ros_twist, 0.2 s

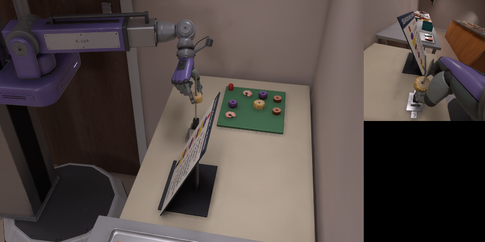R 653 -66 184, 39 -15 -91, -36 -93 0, 20, tips 15 18 122, 15 72 123, 7 33 70, -8 28 65, -17 31 56. Base. Camera 804 -1246 1030, -13 77 -63, 99 15 -3

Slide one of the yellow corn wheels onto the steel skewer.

twist: {linear: {x: 0.000, y: -0.001, z: -0.202}, angular: {x: 0.00, y: 0.00, z: 0.00}}
gripper: {position: 0.004}
thumb: {thumb_x: 0.000, thumb_y: 0.000, thumb_z: 0.000}
index: {index_x: 0.000, index_y: 0.000, index_z: 0.000}
middle: {middle_x: 0.000, middle_y: 0.000, middle_z: 0.000}
ring: {ring_x: 0.000, ring_y: 0.000, ring_z: 0.000}
little: {little_x: 0.000, little_y: 0.000, little_z: 0.000}
cmd_vel: {linear: {x: 0.000, y: 0.000}, angular: {z: 0.00}}
